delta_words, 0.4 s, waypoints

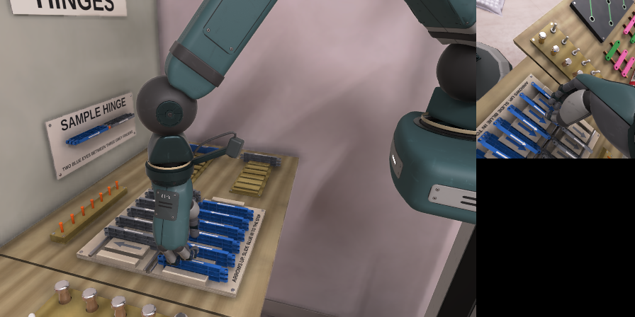R -63 342 424, 16 80 58, -22 60 -77, 11, tips 16 34 124, 24 61 126, 6 61 125. Base. Camera 414, 2 41 91, 100 -4 0

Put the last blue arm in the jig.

R left 13 up 3 away 146 cw 2 open 3t500498501i500500500m500501500 B500500500
